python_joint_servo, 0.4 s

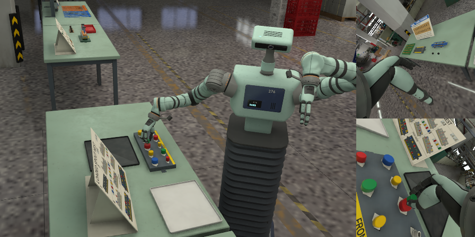R joints -40 28 46 124 71 -78 28, 172 -565 79, 0 0 -100, 86 -51 0, 12, tips 12 24 105, 18 48 106, 3 50 105. L joints 119 58 -77 91 121 -103 91, 523 121 484, 0 0 -100, -100 0 0, 81, tips 13 10 103, 18 -89 104, 3 -90 105. Torso joints 298. Base. Camera 1806 -103 1056, -88 -16 -44, -20 98 4
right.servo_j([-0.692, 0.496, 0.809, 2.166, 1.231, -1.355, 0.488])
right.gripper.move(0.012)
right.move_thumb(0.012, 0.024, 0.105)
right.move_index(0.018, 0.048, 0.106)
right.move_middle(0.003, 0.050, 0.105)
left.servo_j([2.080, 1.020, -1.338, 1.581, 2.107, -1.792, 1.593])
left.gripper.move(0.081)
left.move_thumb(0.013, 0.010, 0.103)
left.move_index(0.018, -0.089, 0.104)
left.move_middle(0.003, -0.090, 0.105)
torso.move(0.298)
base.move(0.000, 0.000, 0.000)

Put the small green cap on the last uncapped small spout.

right.servo_j([-0.808, 0.454, 0.934, 2.014, 1.416, -1.237, 0.173])
right.gripper.move(0.000)
right.move_thumb(0.014, 0.032, 0.104)
right.move_index(0.017, 0.043, 0.105)
right.move_middle(0.003, 0.049, 0.105)
left.servo_j([2.079, 1.019, -1.338, 1.580, 2.106, -1.792, 1.592])
